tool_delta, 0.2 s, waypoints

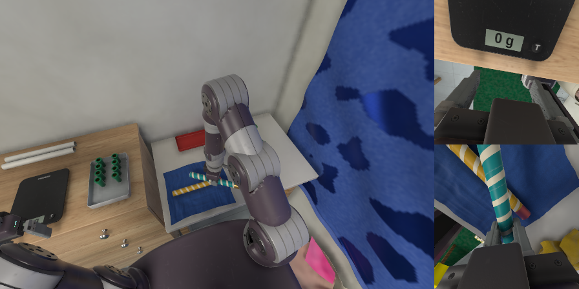R -7 748 379, 1 100 -1, 26 0 97, 25. L -575 614 112, 0 100 0, 94 0 34, 94. Base. Head -20 52. Camera 828, 0 79 61, 100 0 0

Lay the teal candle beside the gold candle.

R514487502500500482497 L500500500500500500500 B500500500
